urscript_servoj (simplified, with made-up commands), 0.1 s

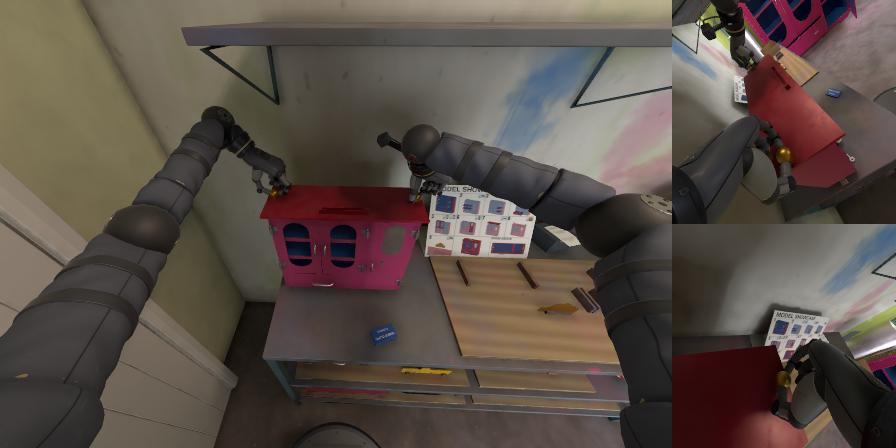R joints 91 32 -86 84 54 -98 93, 650 -215 1191, 0 1 -100, 70 -71 -1, 10, tips 17 29 106, 18 64 108, 7 45 63, -10 43 56, -22 42 51. L joints 80 19 -43 37 86 -100 -77, 664 192 1189, 0 0 -100, 6 100 0, 10, tips 17 -29 106, 18 -64 108, 6 -45 62, -10 -42 56, -22 -42 51. Torso joints 854. Base. Camera 134 1 1571, 73 2 -68, 3 -100 0
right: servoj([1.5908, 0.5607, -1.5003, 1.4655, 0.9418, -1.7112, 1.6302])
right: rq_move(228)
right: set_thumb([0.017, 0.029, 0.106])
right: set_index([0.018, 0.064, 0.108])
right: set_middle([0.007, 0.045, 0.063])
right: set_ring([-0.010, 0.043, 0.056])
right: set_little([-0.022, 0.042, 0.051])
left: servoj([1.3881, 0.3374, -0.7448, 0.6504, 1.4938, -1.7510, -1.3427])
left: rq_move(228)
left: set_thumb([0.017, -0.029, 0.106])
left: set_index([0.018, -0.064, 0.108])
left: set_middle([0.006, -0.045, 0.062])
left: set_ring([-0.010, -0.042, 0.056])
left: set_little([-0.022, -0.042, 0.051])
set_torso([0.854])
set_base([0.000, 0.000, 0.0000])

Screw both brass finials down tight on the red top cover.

right: servoj([1.5896, 0.5442, -1.5024, 1.4468, 0.9399, -1.7345, 1.6533])
right: rq_move(225)
right: set_thumb([0.017, 0.028, 0.106])
right: set_index([0.018, 0.065, 0.108])
right: set_ring([-0.010, 0.042, 0.056])
right: set_little([-0.021, 0.041, 0.052])
left: servoj([1.4039, 0.3225, -0.7502, 0.6008, 1.4939, -1.7750, -1.3913])
left: rq_move(224)
left: set_thumb([0.017, -0.028, 0.106])
left: set_index([0.018, -0.066, 0.108])
left: set_ring([-0.011, -0.042, 0.056])
left: set_little([-0.021, -0.041, 0.051])
set_base([0.000, 0.000, -0.0002])
